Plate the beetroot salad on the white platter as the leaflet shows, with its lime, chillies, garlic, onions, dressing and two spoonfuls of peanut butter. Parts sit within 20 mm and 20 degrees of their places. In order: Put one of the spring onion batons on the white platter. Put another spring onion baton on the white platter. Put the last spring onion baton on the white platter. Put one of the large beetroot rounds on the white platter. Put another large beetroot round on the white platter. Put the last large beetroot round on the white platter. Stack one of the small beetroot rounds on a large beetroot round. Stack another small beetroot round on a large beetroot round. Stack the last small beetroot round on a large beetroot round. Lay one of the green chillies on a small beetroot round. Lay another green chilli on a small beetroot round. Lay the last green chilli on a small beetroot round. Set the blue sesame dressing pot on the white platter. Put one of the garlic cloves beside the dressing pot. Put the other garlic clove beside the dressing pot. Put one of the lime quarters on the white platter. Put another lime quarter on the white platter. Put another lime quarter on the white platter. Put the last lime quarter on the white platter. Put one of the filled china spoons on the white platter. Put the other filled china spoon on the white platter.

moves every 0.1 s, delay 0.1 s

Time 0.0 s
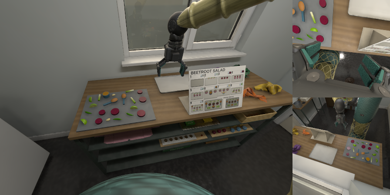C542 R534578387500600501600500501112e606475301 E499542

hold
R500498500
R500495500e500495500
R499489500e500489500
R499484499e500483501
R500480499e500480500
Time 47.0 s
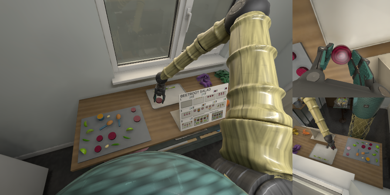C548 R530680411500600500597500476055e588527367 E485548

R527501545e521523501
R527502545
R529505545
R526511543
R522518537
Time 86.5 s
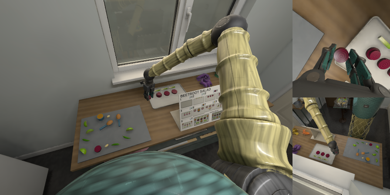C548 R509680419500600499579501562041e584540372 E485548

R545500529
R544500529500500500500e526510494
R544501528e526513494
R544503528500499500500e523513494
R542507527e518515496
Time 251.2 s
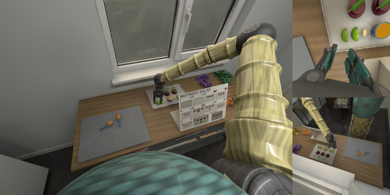C548 R520681403500600501598500482034e602543367 E485548

R452500477499510500500e463495513
R451499477500510500500e461495512
R452499477500510500500e460497511
R453500477500510501500e458499510
R452500477500509501500e458498508
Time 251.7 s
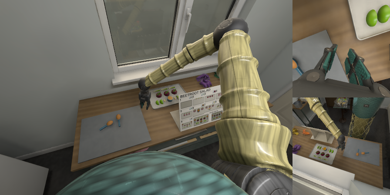C548 R493681390500600500593500463034e580541374 E485548

R452500477500509500500e457500507
R453500477500510500500e457501506
R451499477500510500500e455500504
R452500477500510500500e455500502
R452500477500510501500e456503501
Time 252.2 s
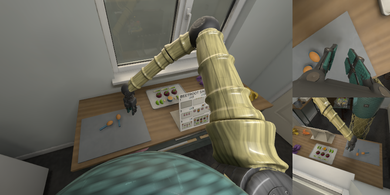C548 R470681379501600500586499448034e560541376 E485548

R452499477500510501500e458504500
R452500477500510500500e455504498
R452500477500510500500e455504496
R451500477500509500500e455505494
R452502477501509501500e456507493
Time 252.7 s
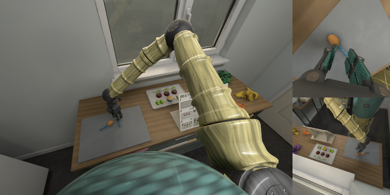C548 R443681366501600499574499433034e535543375 E485548

R455504478501509501500e458508492
R459506480500508500500e460509491
R466508484500506500500e467510492
R473509488500503501500e475510494
R482511491e483510496
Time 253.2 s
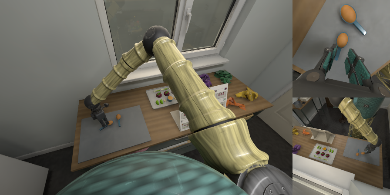C548 R421684355501600500564499423034e512548371 E485548

R490513494500501501500e488512498
R496511498
R499509500
hold
R500502499
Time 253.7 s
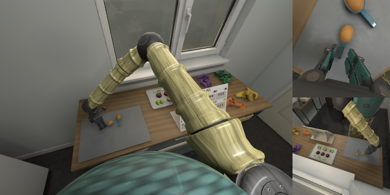C548 R417690353500600500563500422034e506553370 E485548

hold
R500500500
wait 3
R501500501
hold
R500500500
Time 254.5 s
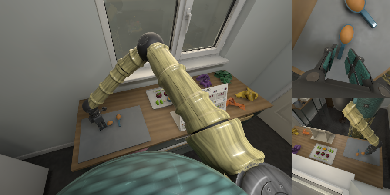C548 R417690353500600500563500422034e506553370 E485548

hold
hold
R500505500
R500510500500499500500
R500513499
R499513499e496510500
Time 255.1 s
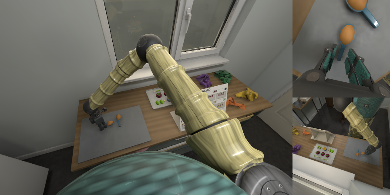C548 R417694353500600500564500423034e505556369 E485548

R500510500e499509501
R500507500e500507501
R500504500
hold
hold
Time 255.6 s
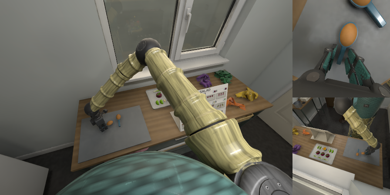C548 R417698353500600500563500423034e504559370 E485548

R500499500500500500476
hold
R500500500
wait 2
R500499500
R500497500
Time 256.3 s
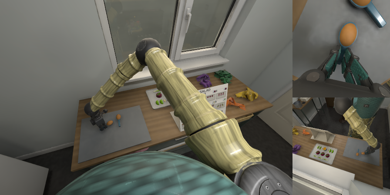C548 R417697353500600500563500423014e504559370 E485548

R500492500
R500488500
R500485499
R500484499e504490500
R500486500e504492500
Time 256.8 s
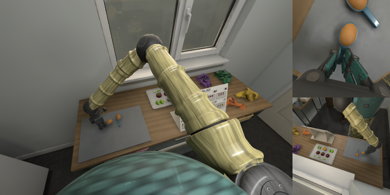C548 R417691353500600500563500423014e506554370 E485548

R500491500e503495500
R500496500e501498500
Re500499500
hold
hold
R502494501
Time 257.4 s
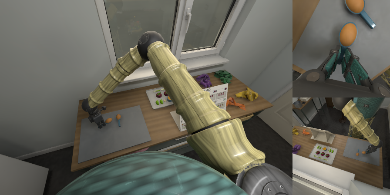C548 R417689353500600500563500423014e507552370 E485548

R506488504500499500500
R515485511500496500500e519490505
R526486518500493500500e529491508
R535489526500489500500e538492510
R540493529500486500500e541495510
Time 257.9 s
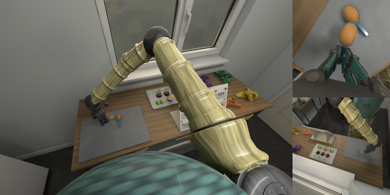C548 R426682360500600500569500428014e519547373 E485548

R541495532500485500500e545497510
R542498531500485499500e543498508
R542499531500486499500e543501507
R542500532500486499500e542500505
R542500532500485500500e541500503
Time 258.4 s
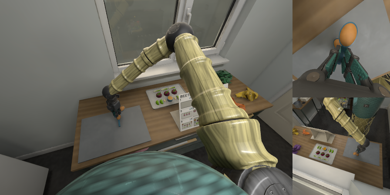C548 R446681375500600500585500448014e539546377 E485548

R542500531500485500500e542502502
R542499531500485499500e542503501
R542500531500485499500e540505500
R541500531500486500500e539504498
R541500532500486500500e537504497
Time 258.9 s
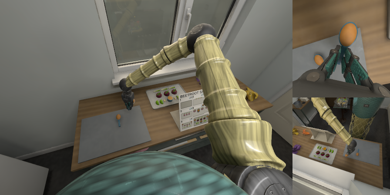C548 R472681395500600500597500477014e566549377 E485548

R542499532500485500500e536505496
R542499531500485500500e535505495
R542500531501485500500e535506494
R542501531501485500500e532507494
R541503531500486500500e528508494
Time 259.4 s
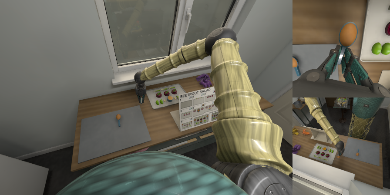C548 R493681411500600500600500503014e583551375 E485548

R541505531500486499500e526509494
R538510529501487499500e521514496
R532515525501490500500
R520521515501495500500
R508525506
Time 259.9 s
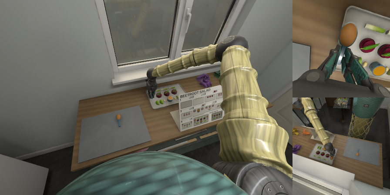C548 R515687428500600500596500528014e596559373 E485548

R501523501
R499517500500500500500e497511502
R499512499e500511501
R500509499e499507501
R500507499
